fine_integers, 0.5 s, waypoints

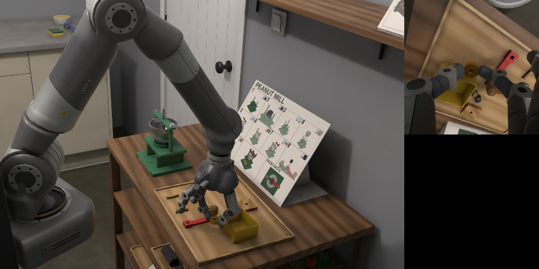R 457 -198 83, 0 2 -100, -9 100 2, 21, tips 0 -24 176, 30 94 176, 0 21 177, -30 95 176. Camera -350 -863 855, 67 60 -45, 68 -73 4
45748,-19804,8306,-1452,31343,279,2120,0,-2368,17555,3034,9441,17607,0,2081,17742,-3034,9474,17573

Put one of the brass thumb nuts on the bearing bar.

52874,-4362,15776,-7065,30592,170,678,0,-1659,17312,3034,9422,17614,0,878,17341,-3034,9492,17553
